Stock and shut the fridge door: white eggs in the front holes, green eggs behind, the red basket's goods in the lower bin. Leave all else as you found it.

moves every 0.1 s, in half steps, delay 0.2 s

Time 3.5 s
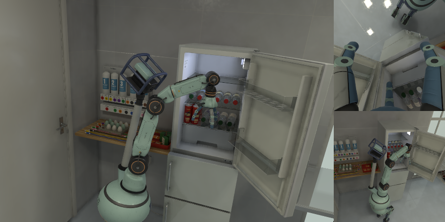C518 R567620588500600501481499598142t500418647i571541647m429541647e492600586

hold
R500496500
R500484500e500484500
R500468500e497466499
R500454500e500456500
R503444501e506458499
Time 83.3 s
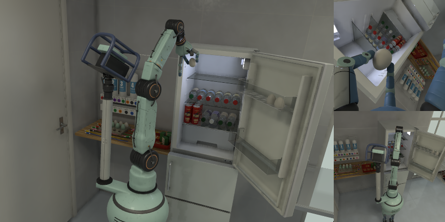C518 R538541614542575551409537520095t500455647i597556627m494507648e484570551

B508467438
B508465433
B508463430
B508462429
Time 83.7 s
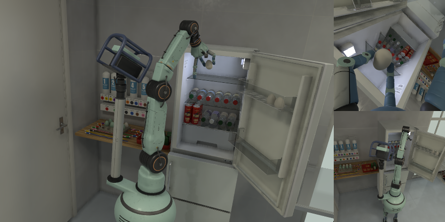C518 R561541602550575544414537535095t500455647i597556627m494507648e497570549

B508462429
B507462431
B507464434
B507466437
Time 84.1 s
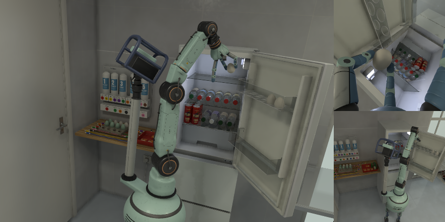C518 R587541581558575532423537552095t500455647i597556627m494507648e513570543

B507469442
B506473448
B506477455
B505480463
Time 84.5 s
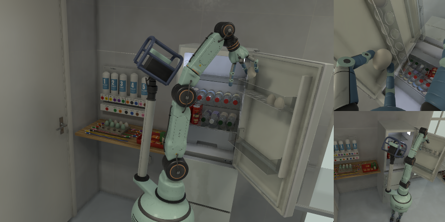C518 R606541558563575521434537566095t500455647i597556627m494507648e526570534

B504485472
B502490481
B501495490
hold
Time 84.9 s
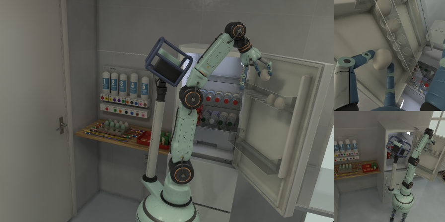C518 R616541541565575513443537574095t500455647i597556627m494507648e534570527

hold
hold
hold
hold
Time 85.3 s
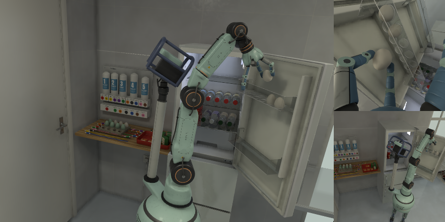C518 R616541540565575512444537574095t500455647i597556627m494507648e534570527

hold
hold
R515510521498498506500
R528522540497496512500
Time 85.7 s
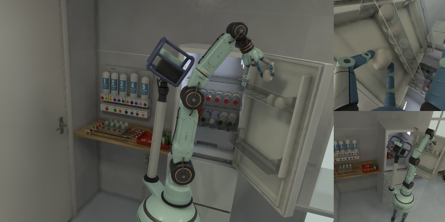C518 R617541540565575512444537574095t500455647i597556627m494507648e534570527

R532536542495496518500
R522544529495496522500
R509548515495498522500
R500546504495500520500
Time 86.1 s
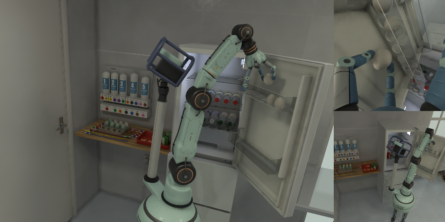C518 R622548548555583511438532571095t500455647i597556627m494507648e544571529

R494540498495500518500
R496534498497500516500
R498530498497500514500
R498528498497500512500
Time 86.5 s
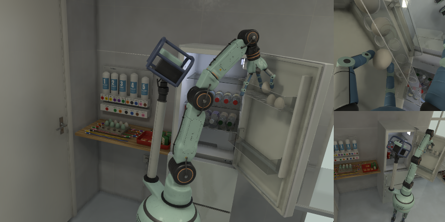C518 R621556548545589508434527570095t500455647i597556627m494507648e544571529

R498522496497500510500
R496520496498500508500
R498518498498500506500
R498516500498500504500
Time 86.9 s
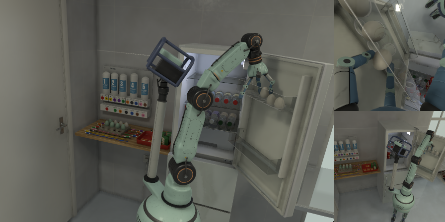C518 R621562547537593506432522570095t500455647i597556627m494507648e544571529

R498514500498500504500
R498514498500500504500
hold
hold
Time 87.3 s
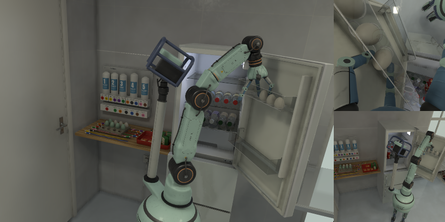C518 R620566547533594505431521570095t500455647i597556627m494507648e542570528

hold
Rt500491500m498501500
Rt500487500m496502500
Rt500486500
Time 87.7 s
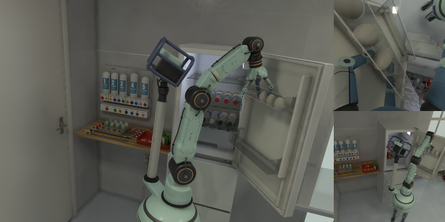C518 R620567547533594505431520570095t500455647i597556627m493507648e541570528

Rt500493499m497502500
Rt500502500m499500500
Rt500506500m500499500
Rm499498499
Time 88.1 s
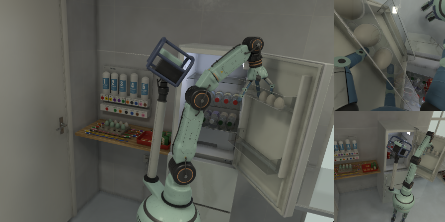C518 R620566547533594505431520570107t500442647i597556627m490509648e541570528

hold
hold
Rt500501500
hold
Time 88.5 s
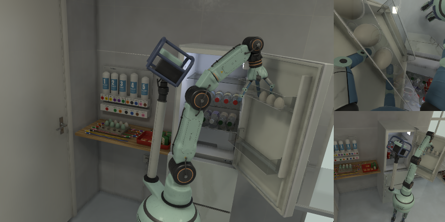C518 R620566547533594505431520570103t500447647i597556627m489508647e541570528

hold
R498490500500500498500
R498476502500500494500
R502464504503500486500
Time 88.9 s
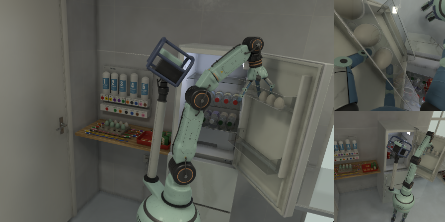C518 R620566547533594505431520570102t500448647i597556627m489508647e541570528

R508452506505500480500
R506440504507500476500
R504432502508500472500
R488432495508500470500
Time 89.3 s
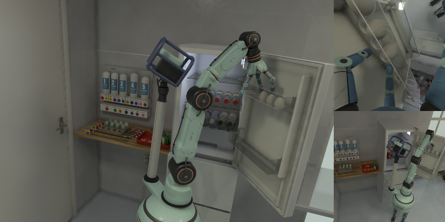C518 R621557548544590508434526570102t500448647i597556627m489507647e543571529

R472436490508500470500
R461450486505500476500
R463466486503500484500
R478484491
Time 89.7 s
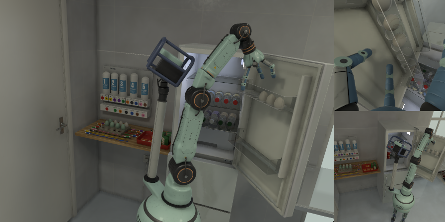C518 R618543546561578513440535572102t500448647i597556627m489507647e541570528

hold
hold
hold
Rt500498500m504497500
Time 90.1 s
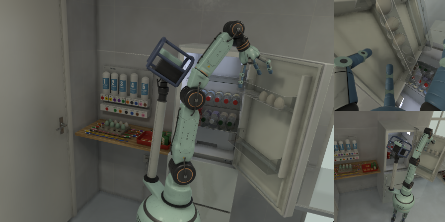C518 R614540545565575513442538572102t500448647i597556627m489507647e535570527

hold
Rm504497500
hold
hold
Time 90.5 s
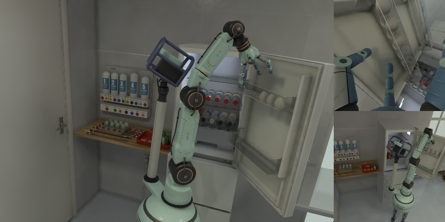C518 R614540545565575513442538572101t500446647i597556627m492505647e535570527

hold
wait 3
B500501502
B499504509
B498509518
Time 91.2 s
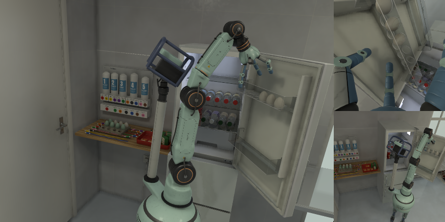C518 R614540545565575513442537572100t500446647i597556627m493504647e535570527

B497514528
B496518537
B495522545
B494526553
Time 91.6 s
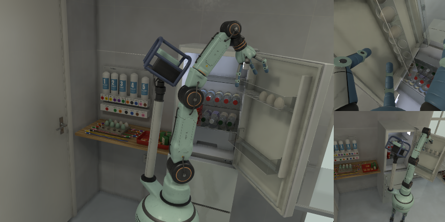C518 R610540553564575517437537568100t500446647i597556627m493504647e533570529

B493528560
B492531566
B492534571
B491535574
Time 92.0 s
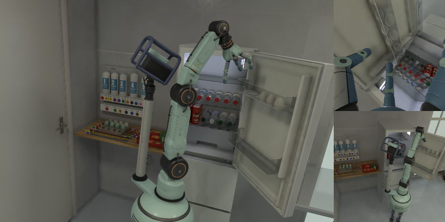C518 R596540574560575527427537557100t500446647i597556627m493504647e525570537

B491536577
B491537578
B490538578
B490537577
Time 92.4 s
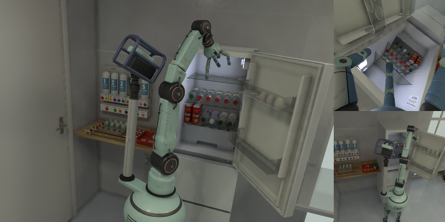C518 R572540598552575540416538539100t500446647i597556627m493504647e511570546

B491535575
B492534571
B492532566
B493529562
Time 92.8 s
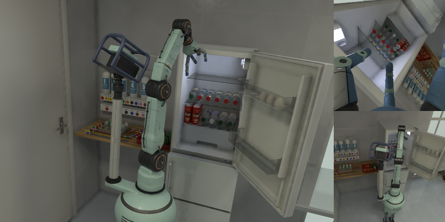C518 R542540617542575551409538519100t500446647i597556627m493504647e495570552

B494525554
B495522546
B496519539
B497515530
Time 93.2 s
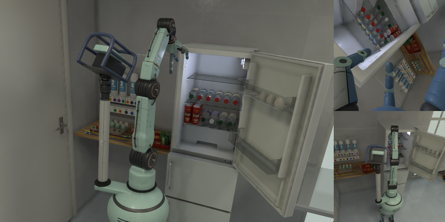C518 R517540626532575558407538503100t500446647i597556627m493504647e481570554

B498510520
B499505511
B501502504
B507505502
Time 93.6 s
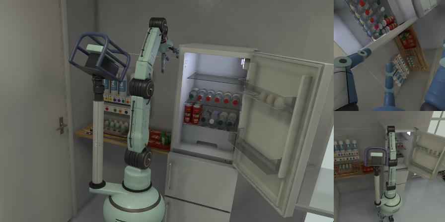C518 R505540629527575560408538495100t500446647i597556627m493504647e474570554

B515511503
B524518506
R492500510500500500500 B531524508
B537528510
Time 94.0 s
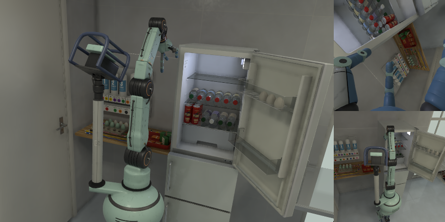C518 R503539633526575561407537494100t500446647i597556627m493504647e472570557

B541531511
B545534513
B547536513
B548537513
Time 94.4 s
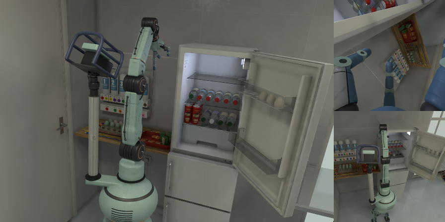C518 R490539652524575562408537492100t500446647i597556627m493504647e462570574

B547536513
B545534512
R503500496 B542531511
B537528510
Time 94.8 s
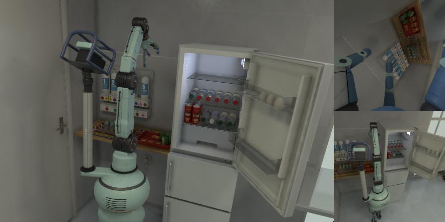C518 R472540676522575562408537488100t500446647i597556627m493504647e449570596

B531523509
B524518507
B516512504
B508506502
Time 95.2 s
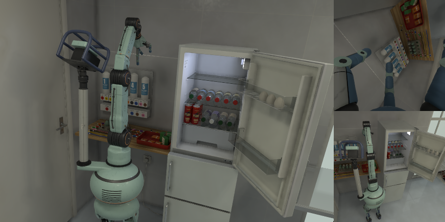C518 R459540692520575563408537485100t500446647i597556627m493504647e437570612

hold
hold
hold
hold
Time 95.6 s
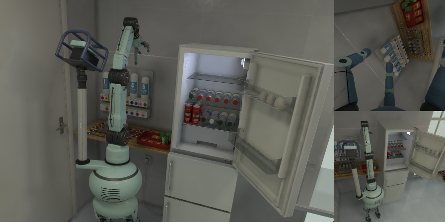C518 R457540695520575563408537485100t500446647i597556627m493504647e434570617

hold
hold
hold
R499504503
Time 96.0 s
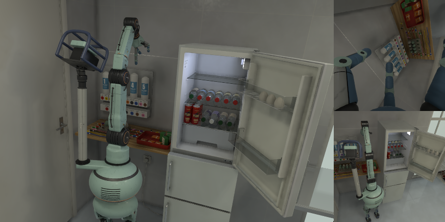C518 R457540695520575563408537485100t500446647i597556627m493504647e434570617

R492524515498498501500
R485548529496496500500
R481570543496496500500
R478582551494494501500
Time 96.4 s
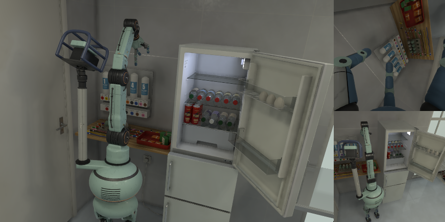C518 R456543697519576563409537483100t500446647i597556627m493504647e433570615

R475588554494494501500
R474592557493494499500
R474590555493492499500
R474590555492492502500
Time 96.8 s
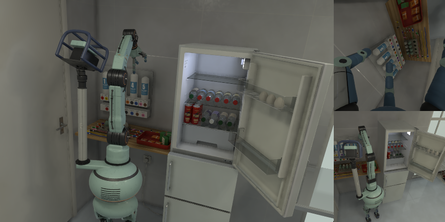C518 R451561708517578560409536478100t500446647i597556627m493504647e433570607

R474590555492494502500
R474590557494494501500
R474592557494494501500
R475592554494492501500
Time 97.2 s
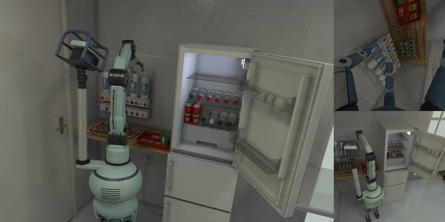C518 R445581720514582555410534472100t500446647i597556627m493504647e434570608

R475590554494492501500
R474590555494494501500
R474590557494494501500
R474590557492494502500
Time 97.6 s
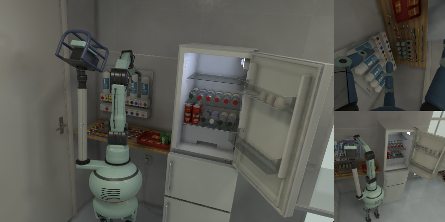C518 R439601732511585552412532465100t500446647i597556627m493504647e435570614

R474590555492494502500
R475590554494492501500
R475592554494492501500
R475590554494494501500
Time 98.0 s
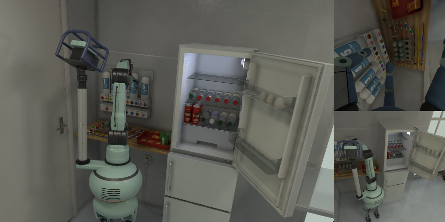C518 R433624745508588547414529459100t500446647i597556627m493504647e434571630

R474590557494494501500
R474590557494494501500
R474592555494494501500
R475592554494494501500
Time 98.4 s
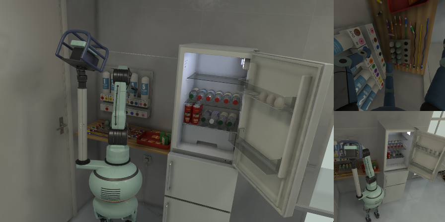C518 R428641756506590543415527454100t500446647i597556627m493504647e433574641

R474590555494492501500
R474592555494492501500
R474590555494494501500
R476590556494494501500
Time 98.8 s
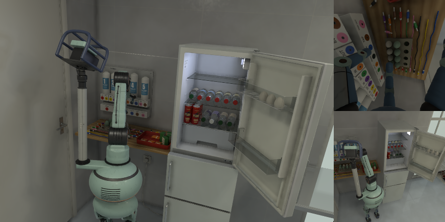C518 R422661768503593538418524448100t500446647i597556627m493504647e430582658

R476590556494494501500
R475590554494494501500
R475588553496494500500
R475582550496494502500
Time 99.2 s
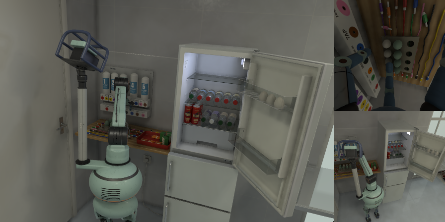C518 R416681780502595532420521444100t500446647i597556627m493504647e427594675

R480568541496496502500
R487550529498496501500
R494526514
R498508505500500500500
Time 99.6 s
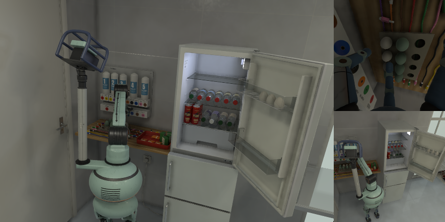C518 R412697789500596529422518440100t500446647i597556627m493504647e425610689

R500498500
hold
R501504502
R507526505
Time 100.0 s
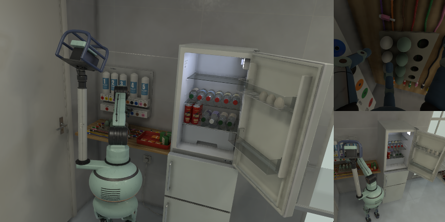C518 R411699791500596529423518439100t500446647i597556627m493504647e424613691

R515550508
R512560507
R507556505
R503550501
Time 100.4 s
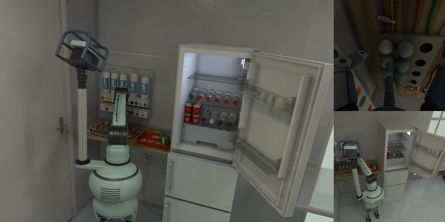C518 R413708792500596528422518439100t500446647i597556627m493504647e425618693

R502544499
R504532503
R504522505
R504510503
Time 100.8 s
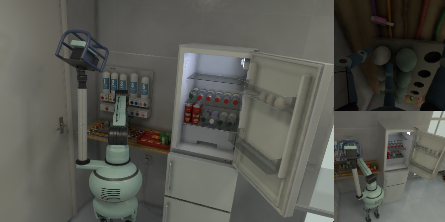C518 R414717792500596528422518439100t500446647i597556627m493504647e425622696

hold
Rm499497500
Rm499496499
Rt500509500m498498499
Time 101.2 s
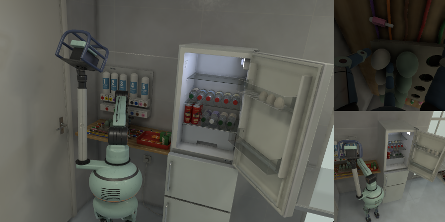C518 R414718793500596529422518439100t500446647i597556627m493505647e425623696

Rm500497499
Rm501496499
Rt500508499
Rt500510499m502494500
